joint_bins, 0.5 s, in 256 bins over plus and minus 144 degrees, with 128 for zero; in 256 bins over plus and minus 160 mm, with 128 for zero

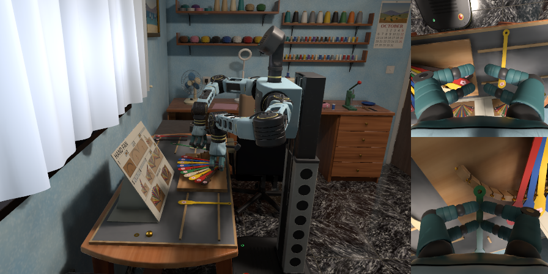R joints 91 40 -107 116 83 -70 7, 402 -95 85, 4 8 -100, 35 93 9, 1, tips 19 -8 108, 19 9 108, -19 9 108, -19 -9 108. L joints 98 79 -109 144 80 -84 -31, 305 247 123, 1 4 -100, 11 99 4, 13, tips 19 14 109, 19 -15 109, -19 -15 109, -19 15 109. Torso joints 685. Base. Camera 320 1376 662, 3 -95 -32, -100 -3 1

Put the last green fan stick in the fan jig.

126 115 130 131 123 126 151 0 128 128 128 128 128 128 128 128 128 128 128 128 120 136 123 122 120 138 120 30 128 128 128 128 128 128 128 128 128 128 128 128 127 128 128 128
